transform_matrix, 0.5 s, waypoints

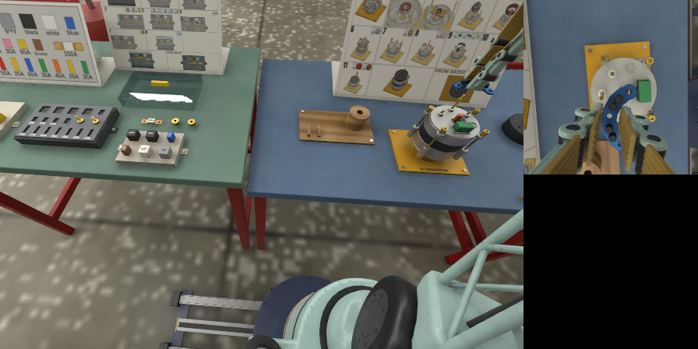R 605 -297 1070, -1 1 -100, -98 22 1, 23. Base. Camera 49 214 1443, 53 3 -85, 7 -100 0
matrix: -0.216 -0.976 -0.008 0.605 -0.976 0.216 0.008 -0.297 -0.006 0.009 -1.000 1.070; gripper: 0.023
base: 0.000 0.000 0.000

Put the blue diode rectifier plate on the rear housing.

matrix: -0.002 -1.000 0.003 0.617 -1.000 0.002 -0.007 -0.313 0.007 -0.003 -1.000 1.037; gripper: 0.014
